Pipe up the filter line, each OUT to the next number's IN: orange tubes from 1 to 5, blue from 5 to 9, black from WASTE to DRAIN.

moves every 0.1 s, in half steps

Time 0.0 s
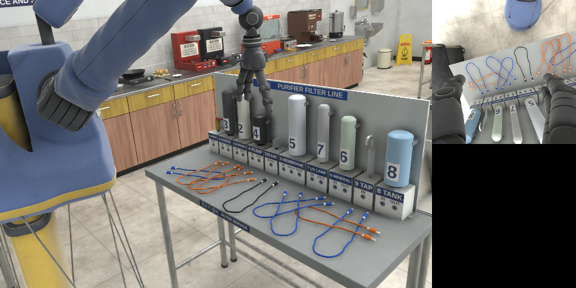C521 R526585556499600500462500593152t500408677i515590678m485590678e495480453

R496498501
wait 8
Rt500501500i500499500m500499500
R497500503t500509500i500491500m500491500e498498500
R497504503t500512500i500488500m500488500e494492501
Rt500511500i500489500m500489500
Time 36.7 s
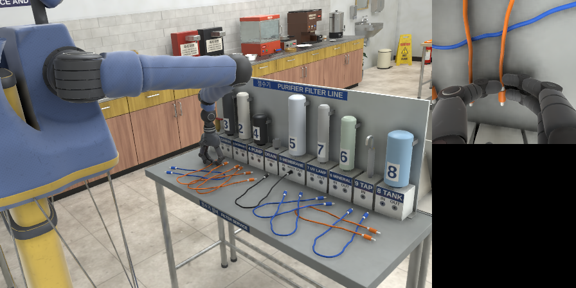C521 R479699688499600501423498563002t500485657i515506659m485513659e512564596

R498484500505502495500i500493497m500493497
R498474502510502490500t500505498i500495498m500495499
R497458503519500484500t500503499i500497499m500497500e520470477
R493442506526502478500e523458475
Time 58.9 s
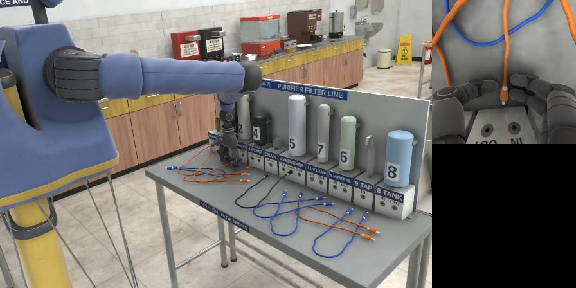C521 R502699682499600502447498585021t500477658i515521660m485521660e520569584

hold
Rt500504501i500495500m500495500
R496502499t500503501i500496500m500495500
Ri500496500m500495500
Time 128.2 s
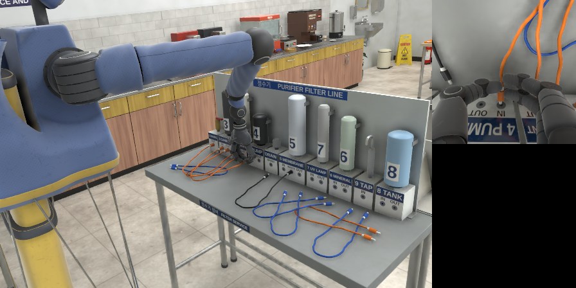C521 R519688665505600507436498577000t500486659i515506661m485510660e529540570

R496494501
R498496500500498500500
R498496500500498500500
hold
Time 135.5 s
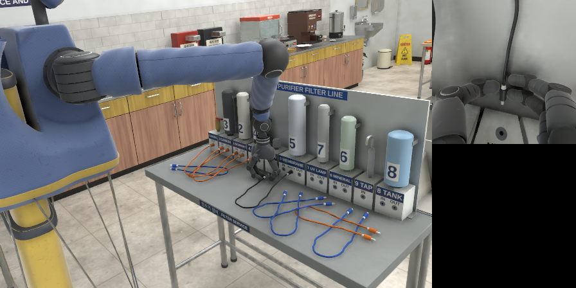C521 R539699636499600501419499558013t500481658i515517660m485517660e537548548

Rt500503501i500496501
Ri500496501m500495501
Rt500498501i500496501m500501501
Ri500495500m500501500
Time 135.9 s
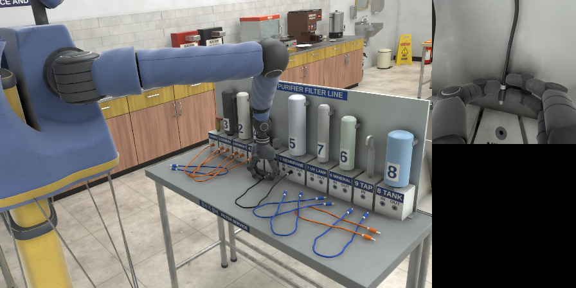C521 R539699636499600501419499558008t500483658i515513660m485514660e537548548

Ri500495500
Ri500495500
Ri500495500
Ri500495500
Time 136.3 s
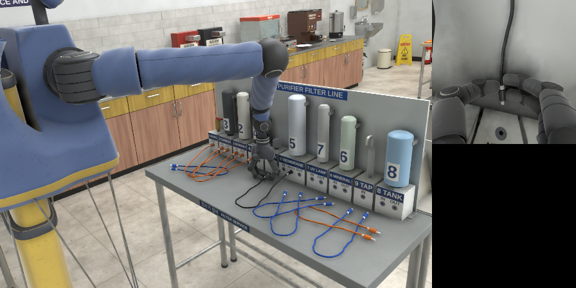C521 R539699636499600501419499559007t500481658i515506660m485515660e537548548

Rt500501500i500499500
Rt500504499i500499499m500497499
Rt500507498i500497498m500494498
Rt500509496i500494497m500493497
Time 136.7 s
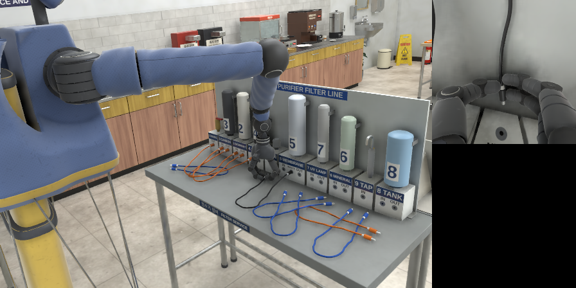C521 R539699636499600501419499559004t500483658i515506659m485514660e537548548

R496496501m500493497
R496492501502502500500t500508496
R496482501505502495500t500507497m500494498
R496470501512500491500t500504499i500497499m500497499
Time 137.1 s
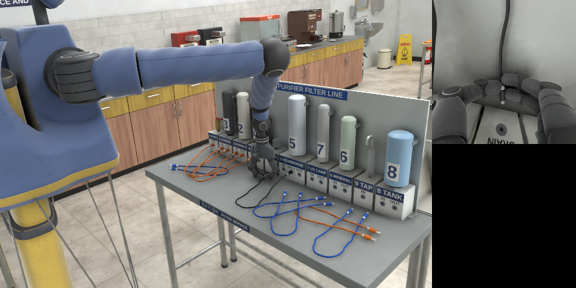C521 R539696636501600504419499559002t500484658i515505660m485513660e537547546

R496452501521502485500
R492440500526508480500
R478444501521526483500
R469462507509542492500t500505498i500496498m500496499
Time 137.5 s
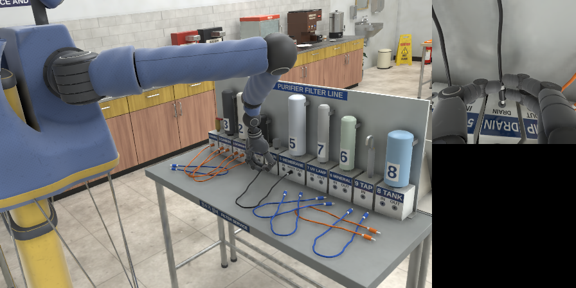C521 R537686636514597518425498566003t500484659i515506660m485513660e540542532

R486494521495538505500t500506497i500495497m500495498
R509518531487526515500t500507496i500494497
R516522527487512515500t500506497
R514512516492504510500t500504498i500496499m500496499
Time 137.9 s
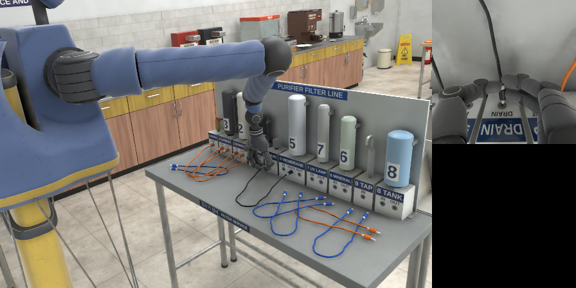C521 R538689642509599508441499581002t500484659i515505660m485513660e538546542

R505502503497500505500
Rt500505498i500496498
R498496500m500496498
hold
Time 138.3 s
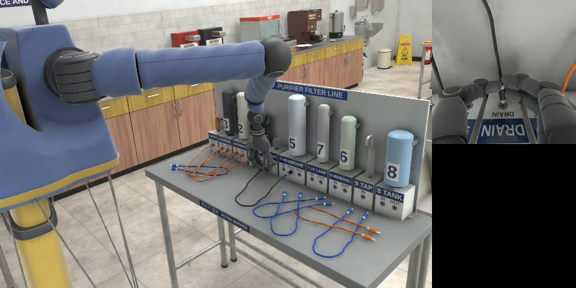C521 R538689642507599507441498581002t500484659i515505661m485513661e538547543

hold
hold
hold
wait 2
R498496498
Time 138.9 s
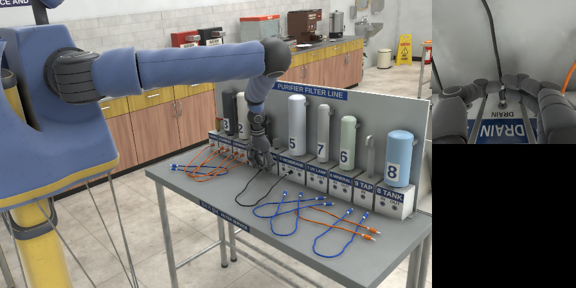C521 R538689642507599507441498580002t500484659i515505661m485513661e538547543

Re499498506
R498498500
hold
hold
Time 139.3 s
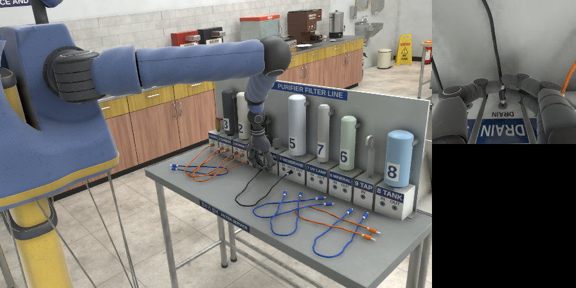C521 R538689642507599507441499581002t500484659i515505661m485513661e538546544

R501496504503504495500
R504496507507506492500
hold
R498496502502502498500
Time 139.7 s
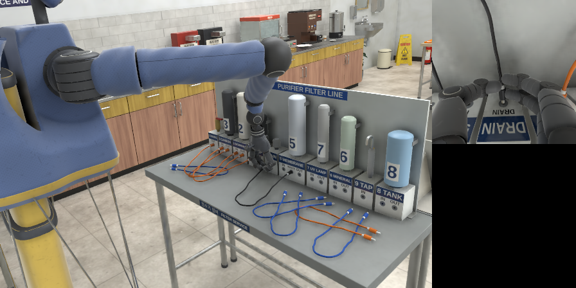C521 R539689643511599510443498582002t500484659i515505661m485513661e538546543

hold
hold
hold
hold
R500498502
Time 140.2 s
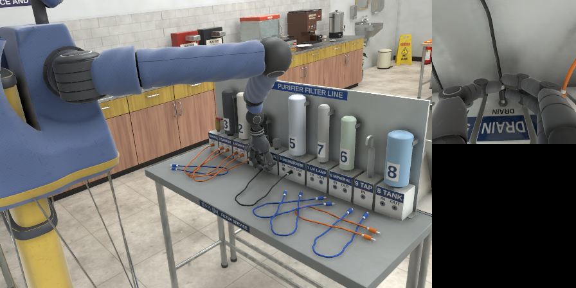C521 R539689643511599510443498582002t500484659i515505661m485513661e538546543

R501500504
R501500504
R503500505
R506498507
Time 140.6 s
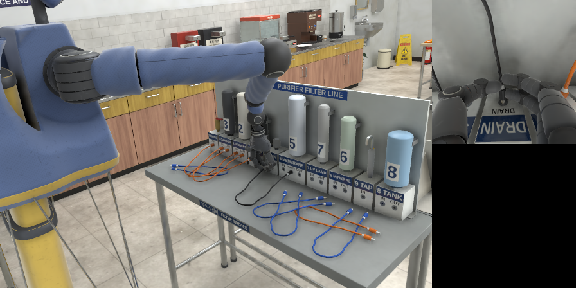C521 R541690644511599510443498582002t500484659i515505661m485513661e538547543

R504496507
R504494507
R506492509t500506497i500495497m500495498
R506492509t500507496m500494497
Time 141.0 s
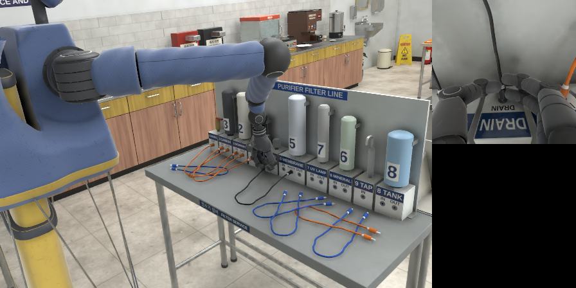C521 R542689645511599510443498582002t500484659i515505661m485512660e537547544

R506492511t500508495i500494496
R507492513t500509495i500493496m500493497
R509492512t500510495
R508494510i500493496m500493496
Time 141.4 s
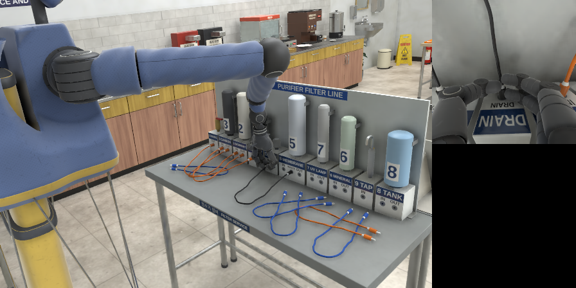C521 R543689646511599510443498582001t500484659i515504660m485512660e537547545

R508494510i500493496
hold
Rm500492496
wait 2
R502494508t500509495i500495496m500494496
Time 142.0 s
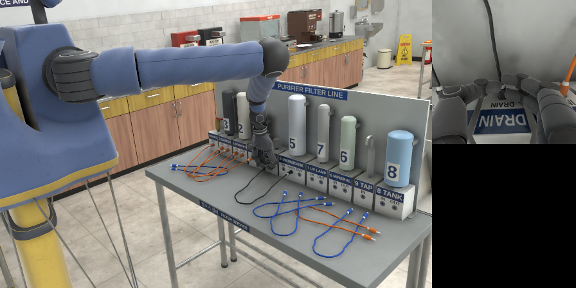C521 R543689646511599510443498582001t500484659i515504660m485512660e537547546

R498494502t500502497i500504499m500500498
R497494503t500496499i500514500m500507499
R497492503t500493500i500516500m500509500
R494478501t500493500i500514501m500510501
